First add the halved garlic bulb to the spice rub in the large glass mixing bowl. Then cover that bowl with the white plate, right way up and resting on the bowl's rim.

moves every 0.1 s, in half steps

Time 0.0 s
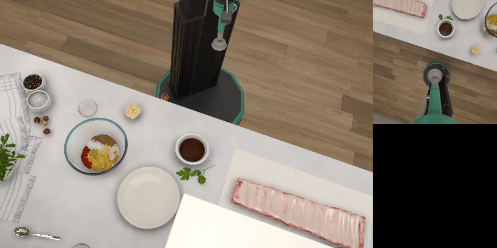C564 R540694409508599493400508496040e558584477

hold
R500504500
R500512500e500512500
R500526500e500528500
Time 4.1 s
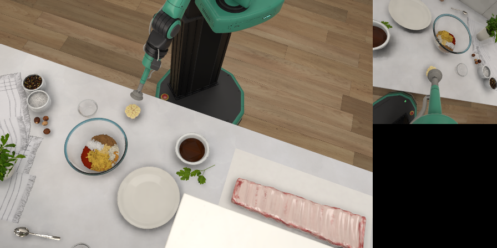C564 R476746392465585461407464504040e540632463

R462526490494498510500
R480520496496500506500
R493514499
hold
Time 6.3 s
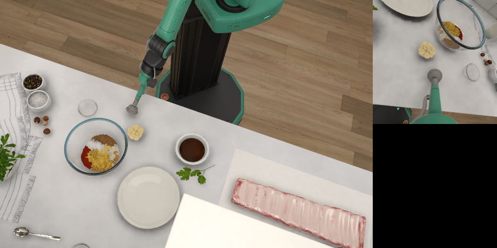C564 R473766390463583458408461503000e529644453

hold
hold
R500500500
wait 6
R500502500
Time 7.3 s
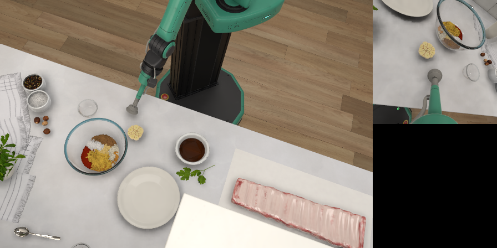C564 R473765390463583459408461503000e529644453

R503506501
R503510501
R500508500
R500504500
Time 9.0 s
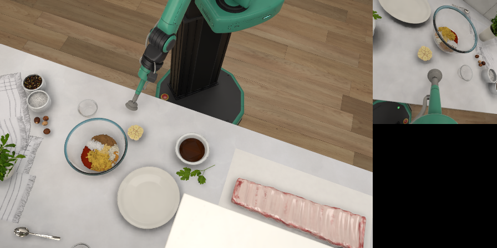C564 R473756390463583458408460504040e533640456

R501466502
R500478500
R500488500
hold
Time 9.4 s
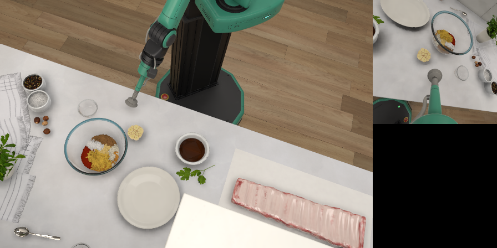C564 R473753390463583459408461503040e535637459

hold
hold
R503496483500498500500
R505492464500494500500
R506488448500492500500
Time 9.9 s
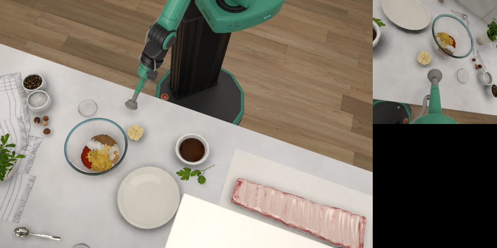C564 R473752386464583458408461501040e535638457

R506486439498492501500
R506490448500492500500
R504492462
R505494478498498501500
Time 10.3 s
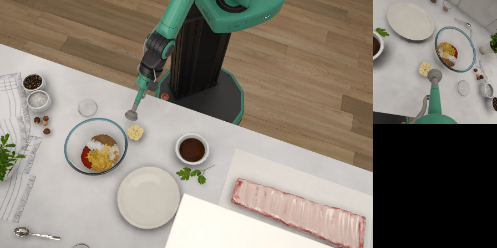C564 R474750376466583456408461497040e534640453

R504496489498498501500
hold
hold
hold
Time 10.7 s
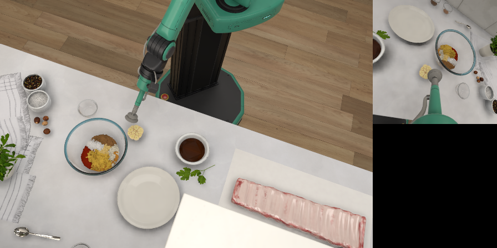C564 R474749374466583456408460496040e534640452

hold
R506510490500498500500
R510522480500496500500
R510534480500496500500
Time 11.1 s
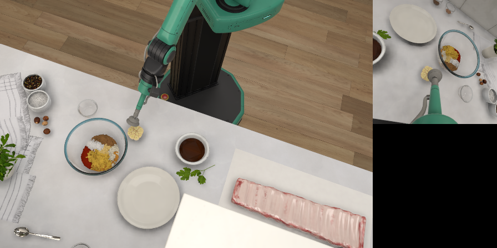C564 R475753371467583455408461495040e534642450

R509540482
R506544490500498500500
R503540496
R502532499
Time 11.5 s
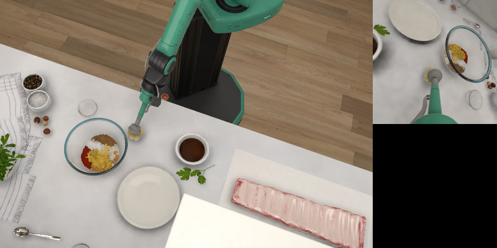C564 R476762369468583455408461493040e531647446

R503526501498500501460
R501518502
R502516504
hold
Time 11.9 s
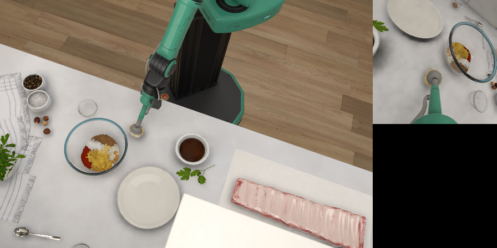C564 R476765369467583454408460494000e530650444

R500506500
R497506495
hold
hold
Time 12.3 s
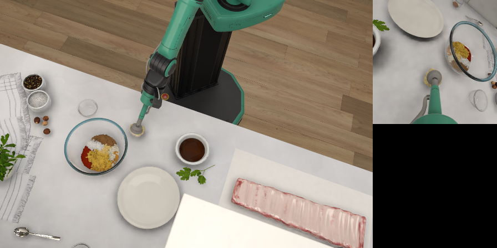C564 R477765370468583455408461494000e530651443

hold
hold
R498486496
R498466496
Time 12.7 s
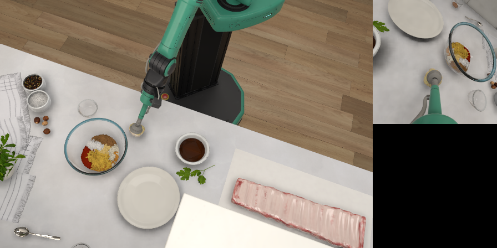C564 R476763369468583455408461494000e530650443

R498438496500500500500
R501418497
R501404497
R498402496
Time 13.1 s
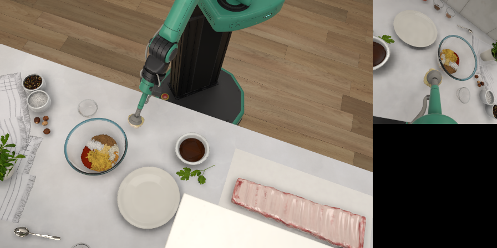C564 R477744370468583455408461494000e534642450

R497400495
R495402494
R481416483
R464440471500502500500
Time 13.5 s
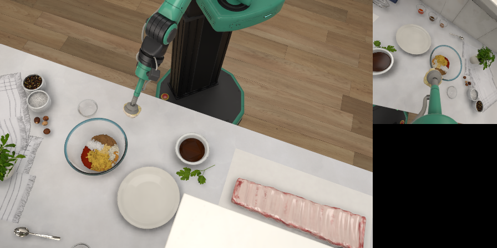C564 R474724368468583455408461493000e538636456

R442476453500504500500
R426508438498504501500
R423538437498504501500
R432558446498504501500
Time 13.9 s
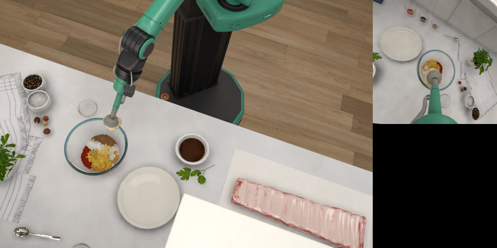C564 R459728356468585458407462496000e529647446

R449576458
R462588467497502504500
R475592476
R483590484
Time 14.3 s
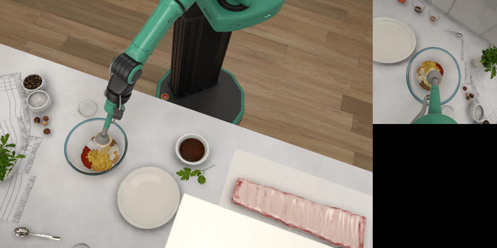C564 R452747351467584458408462497000e521662437

R490572489
R495552494
R497530495
R498518496
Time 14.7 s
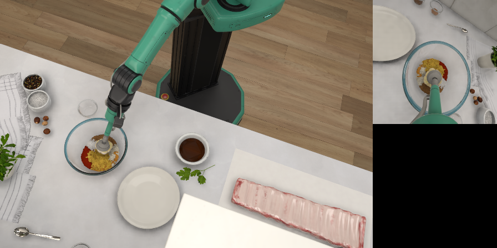C564 R451757351466584457408461497000e519668435

hold
hold
hold
hold
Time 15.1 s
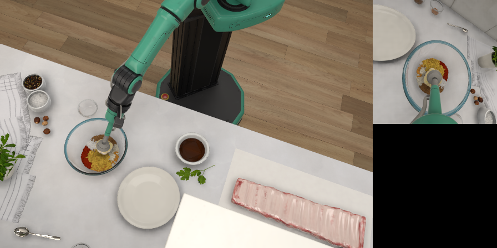C564 R451757351466584457408461497000e519668435

R497502495
R496504491
R496504491
R497502493498500501500
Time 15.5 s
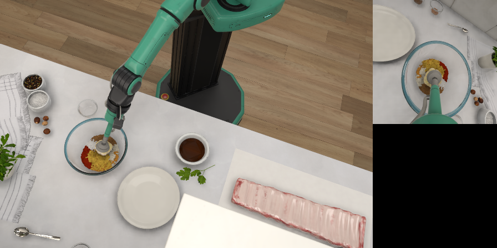C564 R451758350466584457408461497000e519669435

hold
hold
R496504495
R496508495
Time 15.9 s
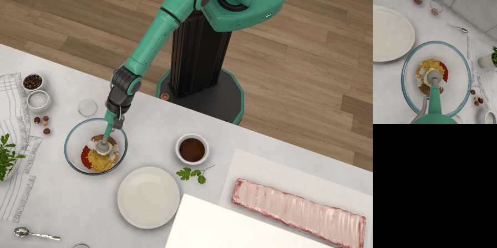C564 R451758350466584457408461497000e519669435

R498512496
R498514496
R498514496
R497512495
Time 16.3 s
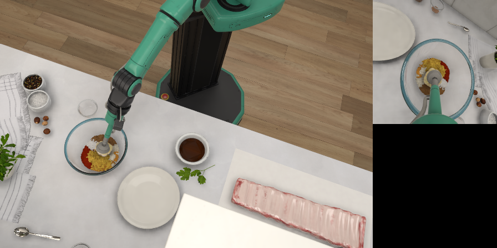C564 R451760350466584457408461497000e518671434

R497512495
R498512496
R498512496
R498512496
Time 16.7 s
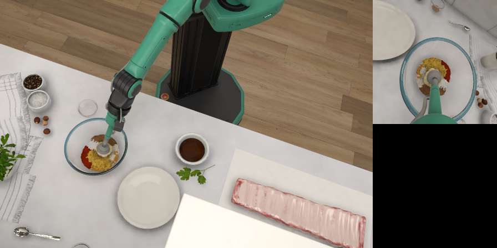C564 R451762350466584457408461498000e518672434

R498502496
hold
hold
hold
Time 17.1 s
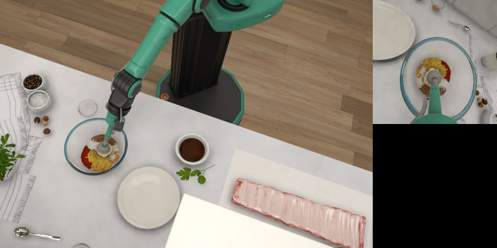C564 R451762350466584457408461497000e518671434

hold
hold
hold
hold
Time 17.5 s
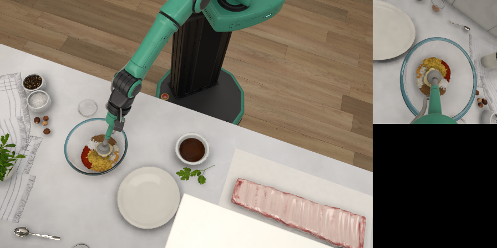C564 R451762350466584457408461497000e518671434

R497502495498500501530
R497502495500500500500
hold
hold
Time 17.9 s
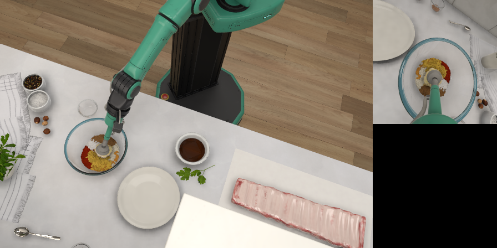C564 R450763349466584458408462497040e518671434

hold
R504480505
R506466504
R507442497
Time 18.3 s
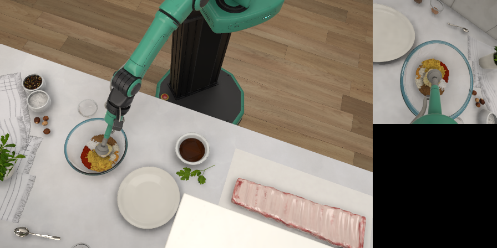C564 R451758349466584457408461497040e519668435

R515420490500498500500
R531410481500494500500
R550416469502490499500
R568436456504488498500
